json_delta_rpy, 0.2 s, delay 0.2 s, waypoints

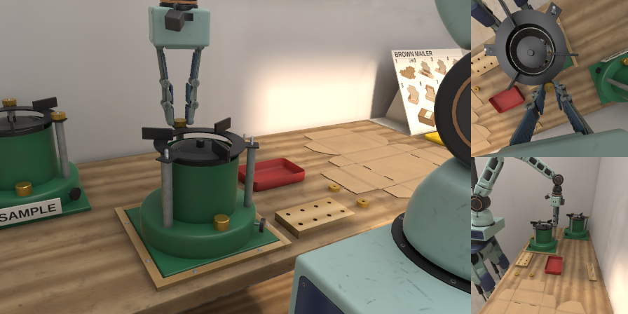R 521 106 200, 0 0 -100, 20 98 0, 23. Base. Camera -112 361 398, 79 -48 -39, -50 -87 5

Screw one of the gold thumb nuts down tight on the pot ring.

{"arm": {"position": {"x": 0.1, "y": 0.4, "z": 0.2}, "rotation": {"roll": 0.0, "pitch": 0.0, "yaw": -48.2}, "grip": 0.07}, "base": {"forward": -0.2, "left": 0.1, "turn_left": 0.0}}
